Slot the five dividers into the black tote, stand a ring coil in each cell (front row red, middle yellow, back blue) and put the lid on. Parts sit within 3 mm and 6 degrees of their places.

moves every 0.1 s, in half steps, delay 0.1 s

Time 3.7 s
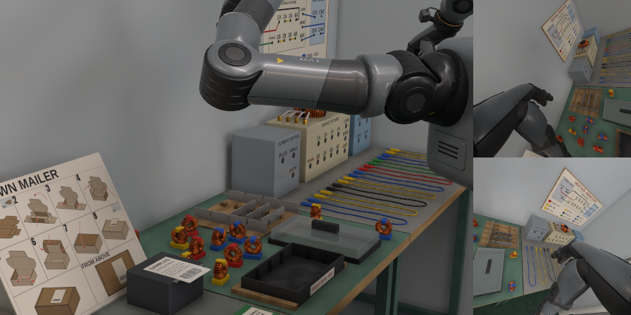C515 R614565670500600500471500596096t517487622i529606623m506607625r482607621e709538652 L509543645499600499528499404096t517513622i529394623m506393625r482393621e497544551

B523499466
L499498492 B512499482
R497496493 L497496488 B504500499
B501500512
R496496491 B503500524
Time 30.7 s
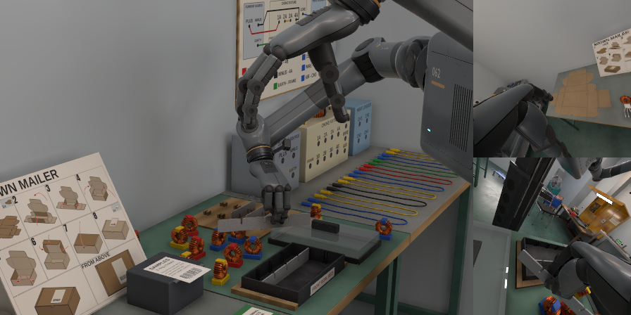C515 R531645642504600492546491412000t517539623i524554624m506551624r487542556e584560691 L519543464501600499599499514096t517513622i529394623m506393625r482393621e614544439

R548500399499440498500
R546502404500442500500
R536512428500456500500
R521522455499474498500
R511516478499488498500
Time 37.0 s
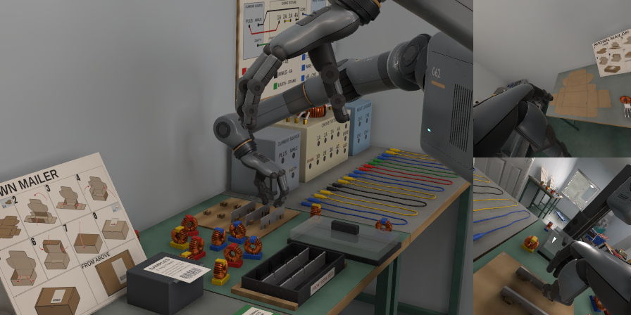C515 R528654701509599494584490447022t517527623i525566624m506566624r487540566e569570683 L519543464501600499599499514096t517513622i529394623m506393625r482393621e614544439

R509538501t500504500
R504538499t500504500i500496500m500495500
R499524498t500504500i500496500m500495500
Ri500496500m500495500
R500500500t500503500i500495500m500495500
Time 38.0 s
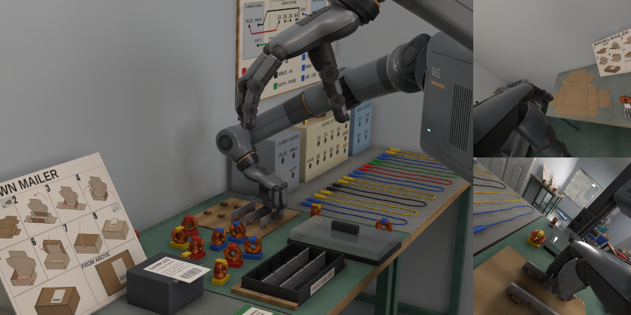C515 R529661701508600495585491448001t517536624i524554625m506553625r487540566e568574681 L519543464501600499599499514096t517513622i529394623m506393625r482393621e614544439

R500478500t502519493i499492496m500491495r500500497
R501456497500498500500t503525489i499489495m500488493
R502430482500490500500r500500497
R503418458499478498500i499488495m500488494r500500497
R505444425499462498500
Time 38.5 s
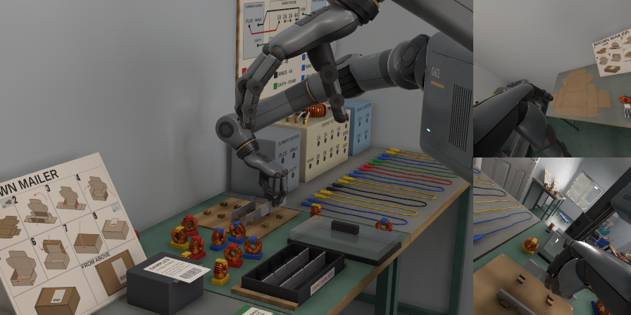C515 R530648697509600496589491456000t517539623i524553624m506552624r487540562e574563687 L519543464501600499599499514096t517513622i529394623m506393625r482393621e614544439

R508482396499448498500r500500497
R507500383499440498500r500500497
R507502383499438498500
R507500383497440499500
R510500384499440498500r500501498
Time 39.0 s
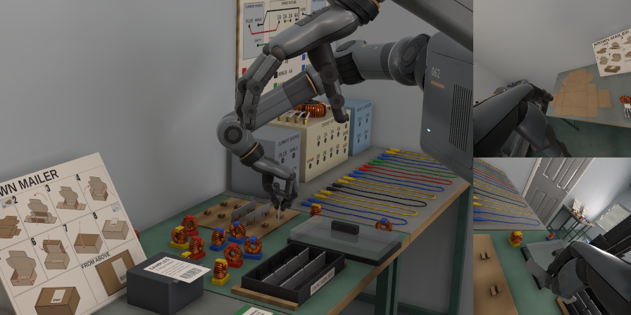C515 R532645667510600501599490509000t517539623i524553624m506552624r487540559e572559687 L519543464501600499599499514096t517513622i529394623m506393625r482393621e614544439

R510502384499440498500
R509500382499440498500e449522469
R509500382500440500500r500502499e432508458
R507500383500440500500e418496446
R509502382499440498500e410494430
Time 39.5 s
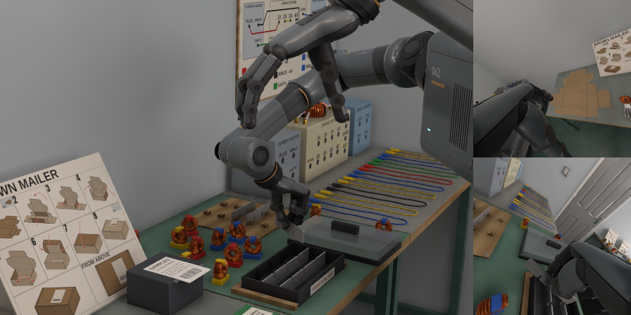C515 R535645635507599507578490562000t517539623i524553624m506552624r486542556e556563677 L519543464501600499599499514096t517513622i529394623m506393625r482393621e614544439

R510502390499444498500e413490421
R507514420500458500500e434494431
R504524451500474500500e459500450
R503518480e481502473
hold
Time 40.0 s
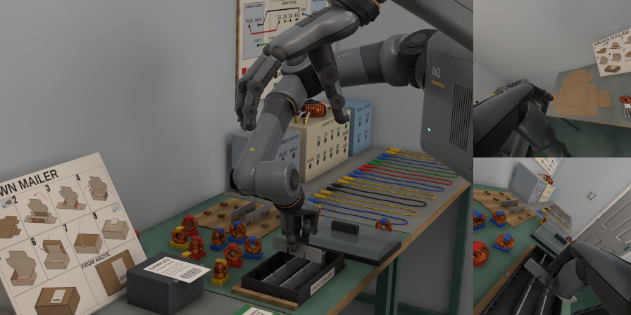C515 R537649616505599510552489585000t517539623i524553624m506552624r486543556e541563661 L519543464501600499599499514096t517513622i529394623m506393625r482393621e614544438

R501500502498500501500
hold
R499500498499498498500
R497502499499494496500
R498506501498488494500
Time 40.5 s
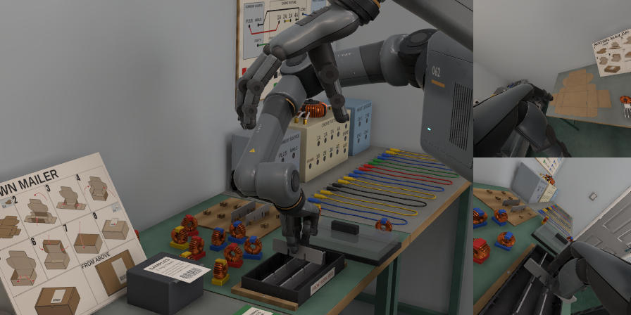C515 R537649616506599509550490586000t517539623i524553624m506552624r486543556e541562661 L519543464501600499599499514096t517513622i529394623m506393625r482393621e614544438

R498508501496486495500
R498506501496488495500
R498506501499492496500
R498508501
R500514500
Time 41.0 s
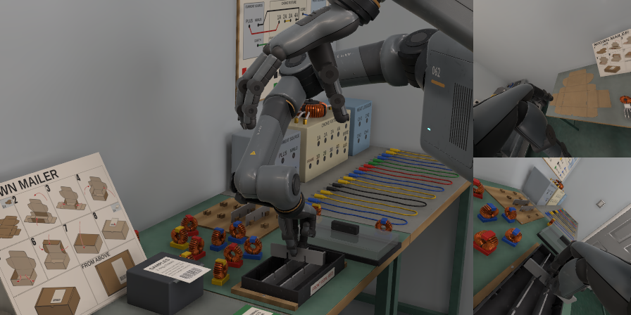C515 R536651616509599507542490590000t517539623i524553624m506552624r486543556e541563660 L519543464501600499599499514096t517513622i529394623m506393625r482393621e614544438

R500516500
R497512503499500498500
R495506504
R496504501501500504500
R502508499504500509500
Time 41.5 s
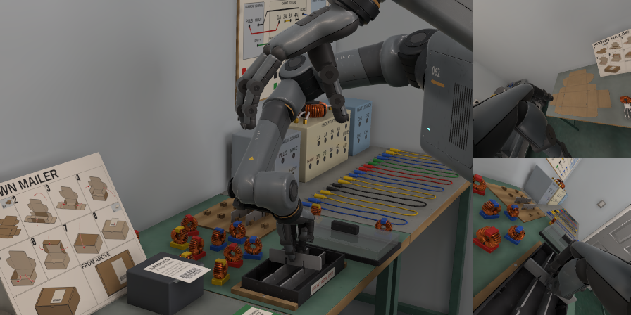C515 R536654617509599507542490590000t517539623i524553624m506552624r486543556e540564659 L519543464501600499599499514096t517513622i529394623m506393625r482393621e614544438

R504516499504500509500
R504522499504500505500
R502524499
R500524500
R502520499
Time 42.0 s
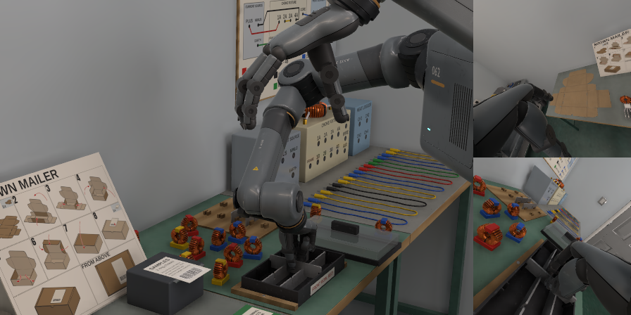C515 R536660616505599510542489590000t517539623i524553624m506552624r486543556e540568657 L519543464501600499599499514096t517513622i529394623m506393625r482393621e614544439

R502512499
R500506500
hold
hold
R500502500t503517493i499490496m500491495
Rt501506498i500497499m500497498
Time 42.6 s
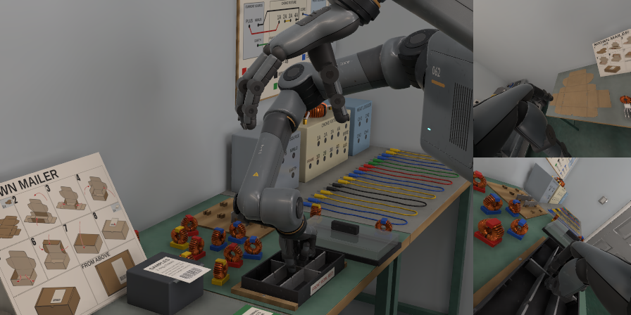C515 R536662616505599510542489590000t517539623i524553624m506552624r486543556e540569656 L519543464501600499599499514096t517513622i529394623m506393625r482393621e614544439

Rt500499500i500501500m500501500
R500500500t500499500
R500498500t500499500i500502500m500502500
R500492500t500498500i500502500m500502500
R500468500t500494500i501506500m500508500r500499502
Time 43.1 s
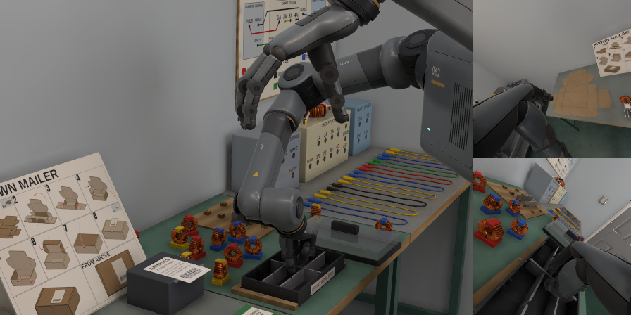C515 R536661616505599510542489590002t517536623i524556625m506554624r486543556e540568657 L519543464501600499599499514096t517513622i529394623m506393625r482393621e614544438

R500446506500498500500t500489500i501510500m500512500r500499505
R494438533500486500500t500492500r500497507
R486442563500470500500r500498507
R481464594500458500500r500499505
R478488614500448500500r500500503
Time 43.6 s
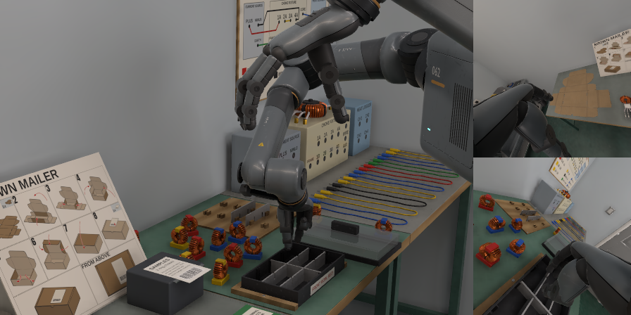C515 R533647629502599510523490597022t517527623i525566625m506566624r487540565e545554668 L519543464501600499599499514096t517513622i529394623m506393625r482393621e614544438

R478498623502444499500r500500502
R478498623502444499500
R477498621500444500500
R477498621501444502500
R478498623501444502500
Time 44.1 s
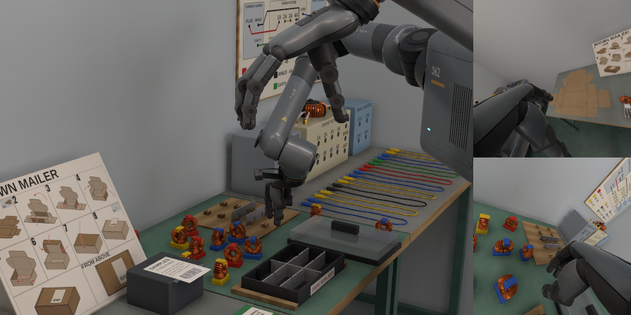C515 R526647662497600510471490595023t517527623i525566625m506566624r487540566e567538685 L519543464501600499599499514096t517513622i529394623m506393625r482393621e614544439

R478498623500444500500
R477498625500444500500
R476500624501444502500
R478502623501444502500
R478504614501448502500
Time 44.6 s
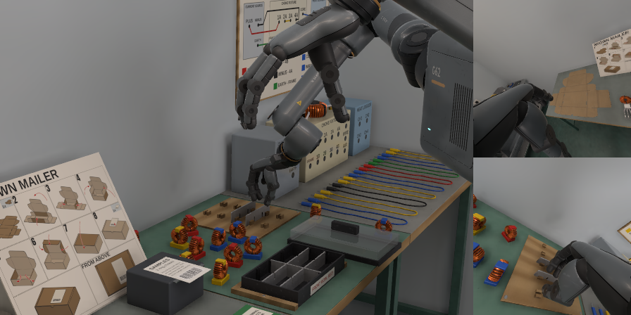C515 R519647695493600507426490567023t517527623i525566625m506566624r487540567e589528690 L519543464501600499599499514096t517513622i529394623m506393625r482393621e614544438

R486508574500468500500
R495514530500488500500
R497514508499496503500
R496512506501496502500
R495512509
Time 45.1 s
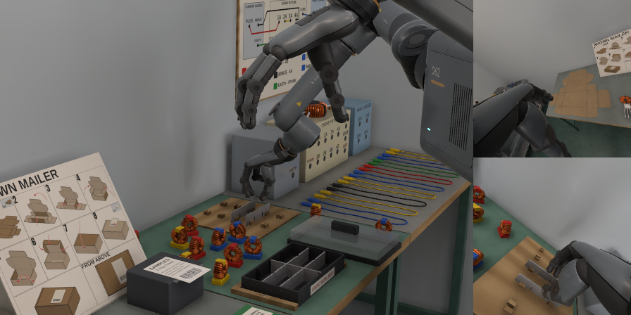C515 R517651705492599506416490553023t517527623i525566625m506566624r487540567e588529690 L519543464501600499599499514096t517513622i529394623m506393625r482393621e614544438

R497516508500498500500e493514505
R500514504e500514504
Re503508503
hold
hold
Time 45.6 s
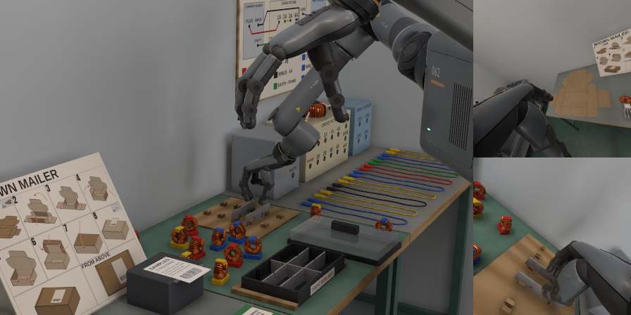C515 R517653706492600505416490553023t517527623i525566625m506566624r487540567e587532690 L519543464501600499599499514096t517513622i529394623m506393625r482393621e614544439

hold
R502506499t500504500i500495500m500495500
R506512498500498500500e506512504
R507516495m500495500e513518506
R509516496t500503501i500495500m500495500e516520507
